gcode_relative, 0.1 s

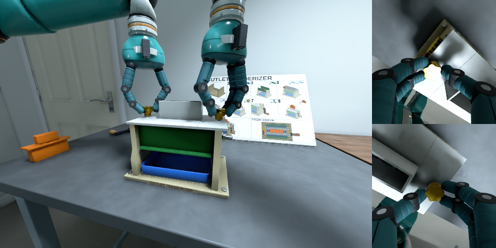R 450 111 156, -1 0 -100, 78 -63 -1, 18, tips 0 -19 145, 12 19 147, -12 14 146. L 412 278 156, 0 0 -100, 78 -62 -1, 19, tips 0 18 145, 12 -16 146, -12 -18 147. Base. Head 29 14. Camera 189 46 187, 85 47 -24, 49 -87 0

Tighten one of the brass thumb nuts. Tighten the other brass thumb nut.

T1 G91 G1 X0.4 Y-0.8 Z0.2 A0.0 B0.0 C11.5 S23.1
T1 M100 (thumb) 0.0 -1.5 0.0
T1 M100 (index) 0.0 1.8 0.1
T1 M100 (middle) 0.0 1.7 0.0
T2 G91 G1 X-0.1 Y0.2 Z-0.8 A0.1 B-0.3 C11.5 S23.4
T2 M100 (thumb) 0.0 2.0 0.1
T2 M100 (index) 0.0 -1.5 0.0
T2 M100 (middle) 0.0 -1.6 0.1
